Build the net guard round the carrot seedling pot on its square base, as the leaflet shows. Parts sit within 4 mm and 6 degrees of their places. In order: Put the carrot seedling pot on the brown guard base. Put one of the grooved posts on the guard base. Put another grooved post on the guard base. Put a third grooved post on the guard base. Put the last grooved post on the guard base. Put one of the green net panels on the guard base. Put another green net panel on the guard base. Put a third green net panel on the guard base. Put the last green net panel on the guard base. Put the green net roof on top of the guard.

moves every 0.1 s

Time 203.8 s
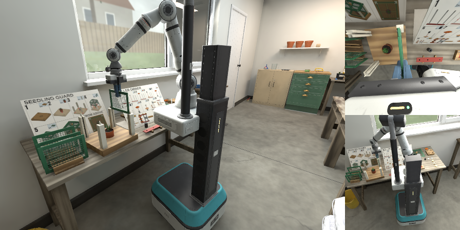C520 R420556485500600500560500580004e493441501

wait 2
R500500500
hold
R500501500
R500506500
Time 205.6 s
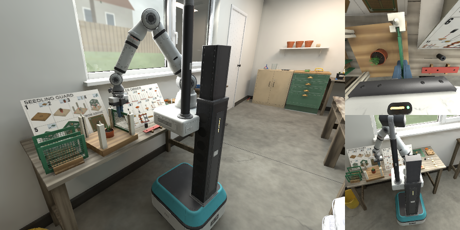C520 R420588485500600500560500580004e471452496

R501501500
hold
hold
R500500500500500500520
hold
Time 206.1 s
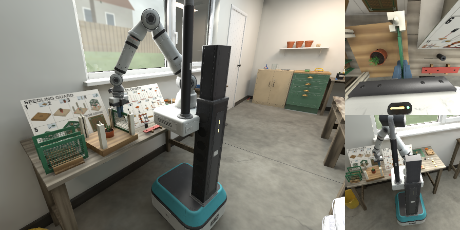C520 R420588485500600500560501580004e471452496

hold
hold
hold
hold
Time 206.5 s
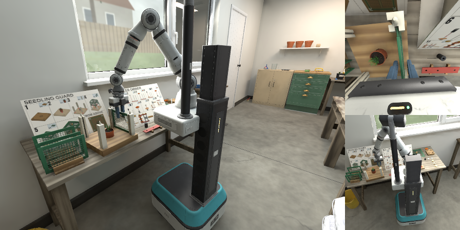C520 R420588485500600500560501580024e471452496

hold
hold
R500492500
R500484500
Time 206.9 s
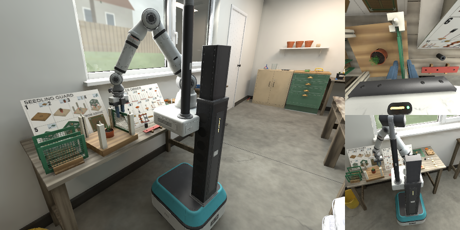C520 R420587485500600500560501580024e472452496

R500476500
R499474498
R493478488500498500500
R486485476500494500500
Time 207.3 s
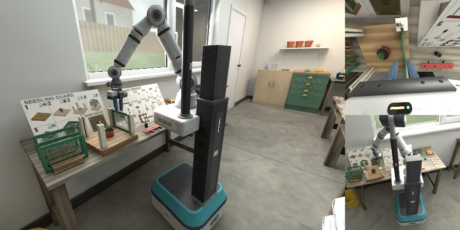C520 R419577482499600499558501581024e478448497

R478493461501484500500
R473498451501475500500
R471501446500470500500
R470503446499468500500
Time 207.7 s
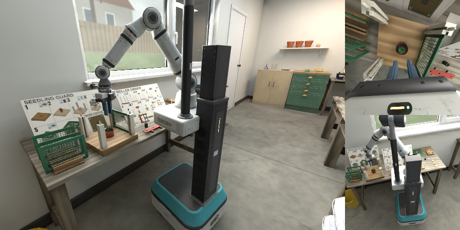C520 R408576462500600500527500596024e473453488

R470504447499467500500
R470505446500467500500
R470505446500467500500
R470506446500467500500
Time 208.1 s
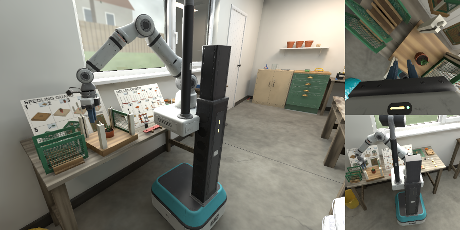C520 R397578440500600501480500598024e464463476

R470506447499467500500
R471505447499468501500
R472505449499470501500
R474504453500474501500
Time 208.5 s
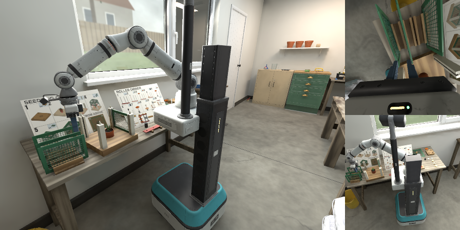C520 R386581418500600500440500580024e456477464

R478504461500482500500
R483503469500489500500
R488502480499495501500
R493501487499498501500
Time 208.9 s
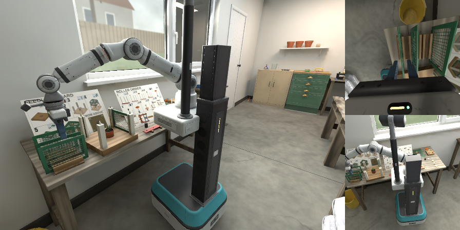C520 R380582407500600500429500570024e452490456

R497500494
hold
hold
hold
hold
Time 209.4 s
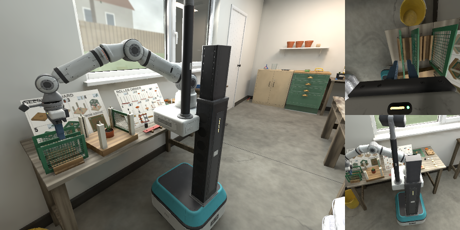C520 R379582406500600500429500570024e451491456

R500507501
R500515501
R500525501
R500528501
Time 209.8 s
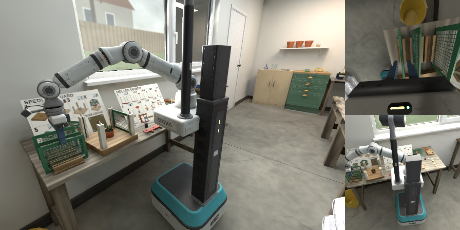C520 R379589406500600500429500570024e450493455

R500524501
R500515500500500500476
R500507500
R500503499
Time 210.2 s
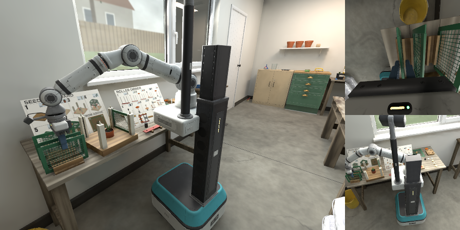C520 R379595406500600500429500570011e449497454

hold
R500500500
hold
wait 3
R500492500
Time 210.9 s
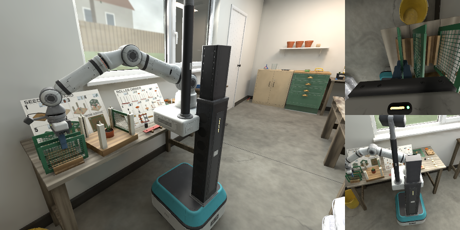C520 R379595406500600500429500570004e449497454

R501482501
R503468504
R508459510500499500500
R517454522500498500500
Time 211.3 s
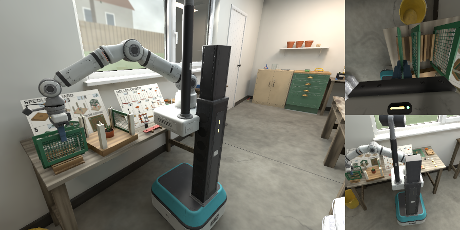C520 R380584408500600500428500570004e452489457

R527455535500497500500
R534459544500497500500
R537464547501496499500
R539467547501496499500
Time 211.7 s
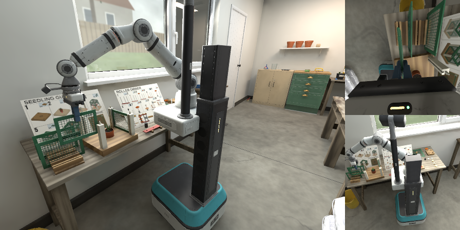C520 R392567424499600499425500567004e464467469

R541468546501496499500
R543467544500497500500
R544468541501496499500
R544471533501497499500
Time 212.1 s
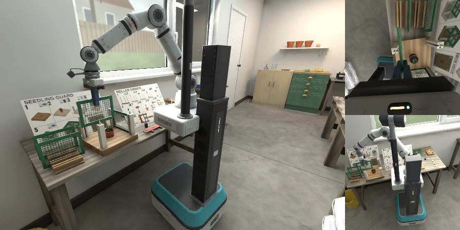C520 R409554443499600499422500562004e481450483

R541477525501497499500
R535487517
R527496512
R516504506
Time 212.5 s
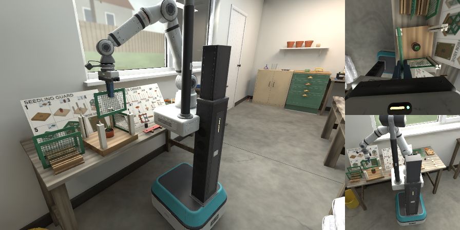C520 R423548451499600500420500560004e494442490

R507508502
hold
R500503500
hold
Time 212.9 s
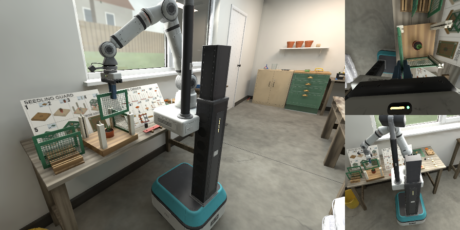C520 R425550452500600500420500560004e494442490

hold
hold
R500501500
R500503500
R500505500500499500500
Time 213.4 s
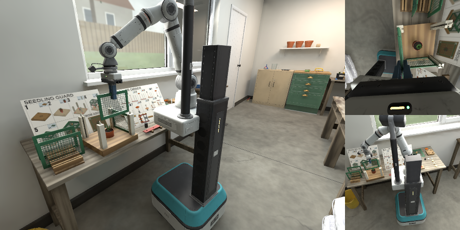C520 R425551452500600500420500560004e494442490

R500506500
R500506500
R500506500
R500505499
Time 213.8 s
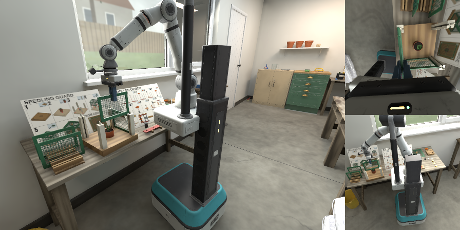C520 R425553452500600500420500560004e493443490

R501505500
R501506500
R500506500
R500505500
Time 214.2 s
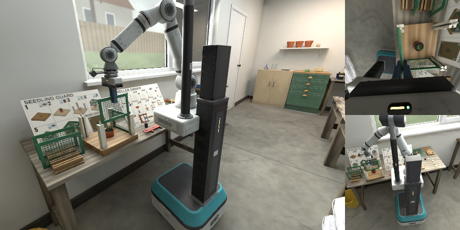C520 R425556452500600500420500560004e492443489

R500503500
hold
hold
hold
R500506500
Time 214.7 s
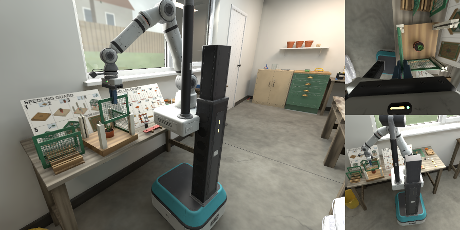C520 R425556452500600500420500560004e491444489

R500514500
R500525500
R500533500
R500539500
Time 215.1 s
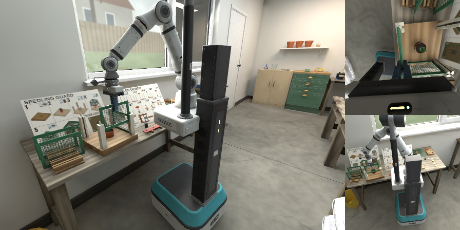C520 R425568452500600500420500560004e487446486

R499540500
R500538500
R500535500
R500528500
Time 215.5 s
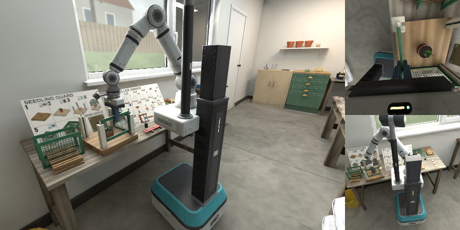C520 R425583452500600500420500560004e478452481

R500521500
R500513500
R500507500
R500503500
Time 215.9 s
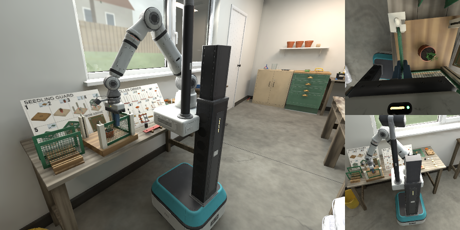C520 R425588452500600500420500560004e474455479

hold
hold
R500500500500500500520
hold
hold
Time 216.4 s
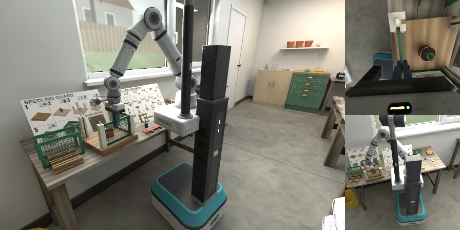C520 R425588452500600500420500560009e474455479

hold
hold
hold
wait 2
R501492501
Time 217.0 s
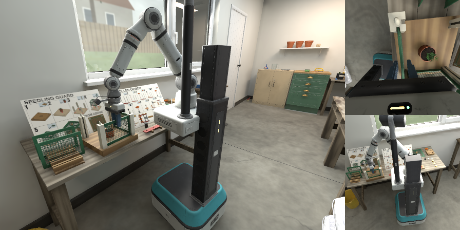C520 R425588452500600500420500560024e474455479

R500483501
R500475500
R496474499
R483479495
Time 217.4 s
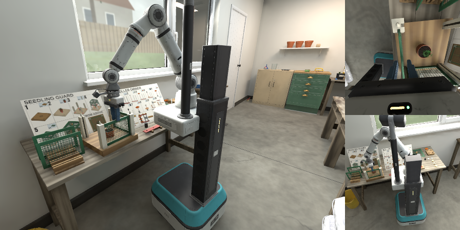C520 R424579451500600500420500560024e479451481

R466487491500501500500
R449495487500503500500
R437500484500504500500
R432503483500504500500
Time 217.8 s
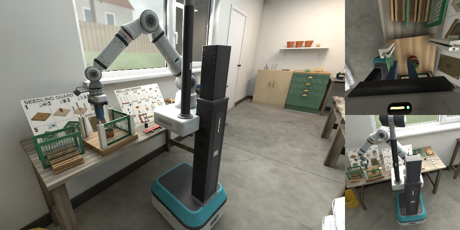C520 R403577445500600500422500563024e470458479

R431506483500504500500
R431507483500504500500
R431507483500505501500
R435507484500504501500
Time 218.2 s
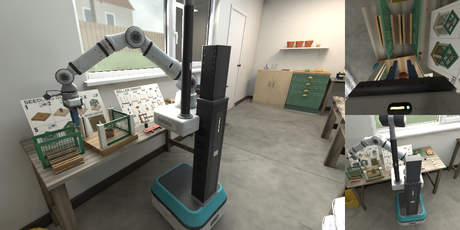C520 R375579437501600501426500568024e452476473

R441506485499503501500
R451505487499503501500
R461504490
R474503493
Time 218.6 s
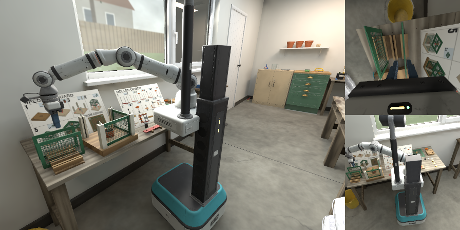C520 R356581432500600500428500570024e440498469

R484502496
R493501498
R497500499
hold
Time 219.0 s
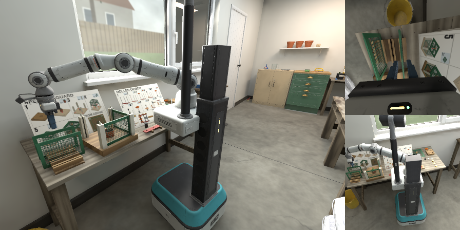C520 R353581431500600500428500570024e437506468

hold
hold
R500507500
R500515499
R500525499
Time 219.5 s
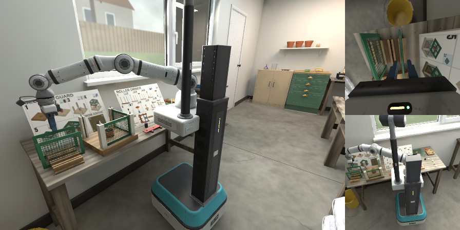C520 R353585431500600500428500570024e437507468

R500529499
R500524500
R499515500500501500476
R500507500
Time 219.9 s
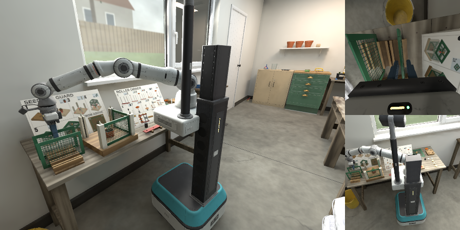C520 R353594431500600500429500570017e436512467

R500504500
hold
R500500500
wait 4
R500492500
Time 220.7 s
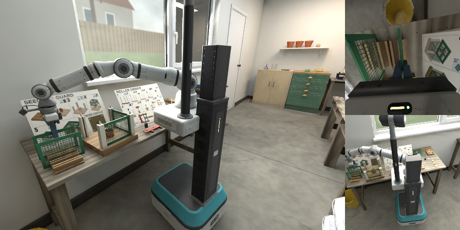C520 R353595431500600500429500570004e436512467

R501483500
R504473502
R509468505500499500500
R522463513500498500500
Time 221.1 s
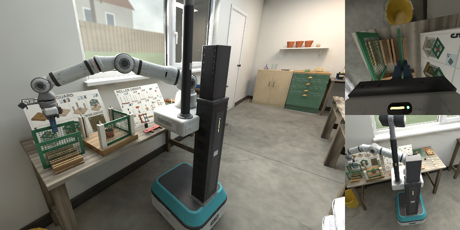C520 R355586432500600500429500570004e438504468

R536461521500497500500
R545460528500497500500
R547463532500497499500
R543464538501496499500
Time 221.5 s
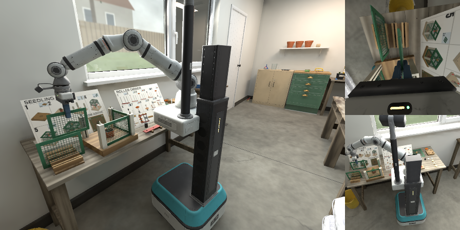C520 R371570442499600499426500567004e451476476

R538463543501496499500
R531463548501496499500
R524465551500496499500
R517469550500496500500
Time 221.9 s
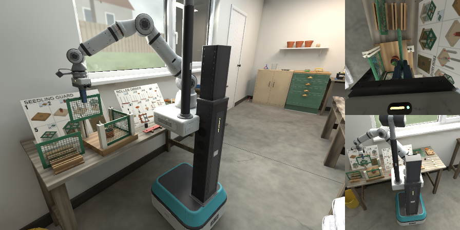C520 R383556462500600500422500563004e465458488

R511474546500497500500
R507483538
R505492531501499499500
R503501519
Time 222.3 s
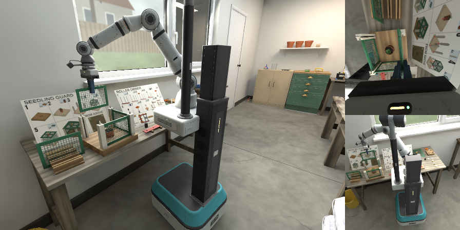C520 R387548478500600499420500560004e471452496

R502506509
R500506502
hold
hold
